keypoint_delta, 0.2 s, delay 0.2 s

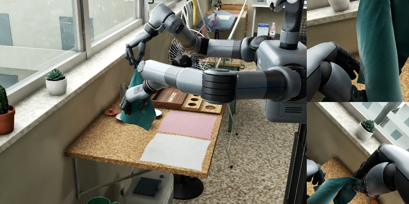R -68 438 1434, 0 100 -7, -100 0 1, 0, tips 15 44 124, 24 52 125, 6 54 125, -13 48 121. L -69 596 1366, 0 90 43, 100 1 -2, 32, tips 17 -23 123, 26 -71 125, 6 -71 124, -15 -71 121. Base. Camera 794, 0 39 92, 100 0 0

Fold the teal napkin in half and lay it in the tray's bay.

Rt507534482i498478490m500488494r500500500 L500500500495500500504500500t500500500i500499500m500500501r500501500
